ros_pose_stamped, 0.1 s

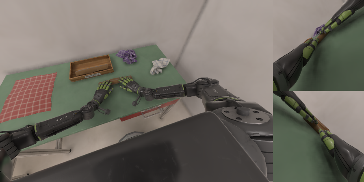R 484 -76 820, 42 23 -88, 76 44 48, 30, tips 55 104 74, 27 143 97, 4 154 102, -18 144 97, -40 123 85. L 479 80 825, 41 -22 -89, -77 44 -46, 30, tips 55 -104 75, 26 -143 97, 5 -154 102, -17 -145 97, -40 -123 85. Base. Head -18 58. Camera 88 -21 1433, 50 -16 -85, -31 -95 0
right_pose: {position: {x: 0.4842, y: -0.0761, z: 0.8197}, orientation: {x: 0.483, y: 0.840, z: 0.212, w: 0.128}}
right_gripper: {position: 0.0296}
right_thumb: {thumb_x: 0.0552, thumb_y: 0.1038, thumb_z: 0.0741}
right_index: {index_x: 0.0265, index_y: 0.1432, index_z: 0.0970}
right_middle: {middle_x: 0.0044, middle_y: 0.1537, middle_z: 0.1015}
right_ring: {ring_x: -0.0177, ring_y: 0.1444, ring_z: 0.0975}
right_little: {little_x: -0.0403, little_y: 0.1232, little_z: 0.0851}
left_pose: {position: {x: 0.4791, y: 0.0802, z: 0.8246}, orientation: {x: -0.488, y: 0.840, z: -0.203, w: 0.124}}
left_gripper: {position: 0.0296}
left_thumb: {thumb_x: 0.0552, thumb_y: -0.1038, thumb_z: 0.0746}
left_index: {index_x: 0.0264, index_y: -0.1430, index_z: 0.0970}
left_middle: {middle_x: 0.0046, middle_y: -0.1538, middle_z: 0.1016}
left_ring: {ring_x: -0.0174, ring_y: -0.1446, ring_z: 0.0971}
left_little: {little_x: -0.0398, little_y: -0.1226, little_z: 0.0851}
base: {forward: 0.0000, left: 0.0000, turn_left: 0.000}
head: {pan: -0.313, tilt: 1.012}

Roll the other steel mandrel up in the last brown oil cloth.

right_pose: {position: {x: 0.4836, y: -0.0766, z: 0.8167}, orientation: {x: 0.484, y: 0.841, z: 0.207, w: 0.123}}
right_gripper: {position: 0.0281}
right_thumb: {thumb_x: 0.0552, thumb_y: 0.1037, thumb_z: 0.0742}
right_index: {index_x: 0.0268, index_y: 0.1429, index_z: 0.0975}
right_middle: {middle_x: 0.0044, middle_y: 0.1501, middle_z: 0.1054}
right_ring: {ring_x: -0.0177, ring_y: 0.1444, ring_z: 0.0985}
right_little: {little_x: -0.0403, little_y: 0.1225, little_z: 0.0857}
left_pose: {position: {x: 0.4789, y: 0.0806, z: 0.8166}, orientation: {x: -0.488, y: 0.840, z: -0.202, w: 0.123}}
left_gripper: {position: 0.0293}
left_thumb: {thumb_x: 0.0555, thumb_y: -0.1034, thumb_z: 0.0742}
left_index: {index_x: 0.0263, index_y: -0.1430, index_z: 0.0969}
left_middle: {middle_x: 0.0048, middle_y: -0.1531, middle_z: 0.1024}
left_ring: {ring_x: -0.0172, ring_y: -0.1443, ring_z: 0.0979}
left_little: {little_x: -0.0397, little_y: -0.1225, little_z: 0.0852}
head: {pan: -0.311, tilt: 1.012}
